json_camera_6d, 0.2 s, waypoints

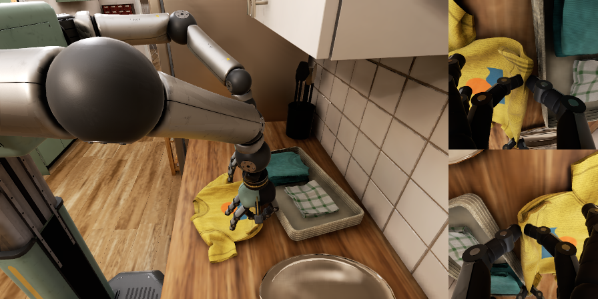R 98 185 667, 16 74 65, -99 14 8, 1, tips 0 -11 145, 23 78 145, 0 7 147, -23 89 140. L 97 78 833, 16 89 44, 99 -14 -7, 0, tips 0 12 145, 23 -77 145, 0 -6 147, -23 -77 145. Base. Camera 1524, -4 -83 -55
{"right": {"position": [0.098, 0.185, 0.667], "rotation": [0.027, 0.653, -0.757, -0.987, 0.136, 0.083], "gripper": 0.001, "thumb": [0.000, -0.011, 0.145], "index": [0.023, 0.078, 0.145], "middle": [0.000, 0.007, 0.147], "ring": [-0.023, 0.089, 0.140]}, "left": {"position": [0.097, 0.078, 0.833], "rotation": [0.004, -0.444, 0.896, 0.988, -0.139, -0.073], "gripper": 0.000, "thumb": [0.000, 0.012, 0.145], "index": [0.023, -0.077, 0.145], "middle": [0.000, -0.006, 0.147], "ring": [-0.023, -0.077, 0.145]}, "base": [0.000, 0.000, 0.000]}

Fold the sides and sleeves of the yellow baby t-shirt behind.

{"right": {"position": [0.097, 0.185, 0.666], "rotation": [0.027, 0.653, -0.757, -0.987, 0.136, 0.083], "gripper": 0.000, "thumb": [0.000, 0.002, 0.139], "index": [0.023, 0.078, 0.145], "middle": [0.000, -0.013, 0.136], "ring": [-0.023, 0.089, 0.140]}, "left": {"position": [0.096, 0.078, 0.833], "rotation": [0.004, -0.444, 0.896, 0.988, -0.139, -0.073], "gripper": 0.000, "thumb": [0.000, -0.002, 0.139], "index": [0.023, -0.077, 0.145], "middle": [0.000, 0.014, 0.136], "ring": [-0.023, -0.077, 0.145]}, "base": [0.000, 0.000, 0.000]}
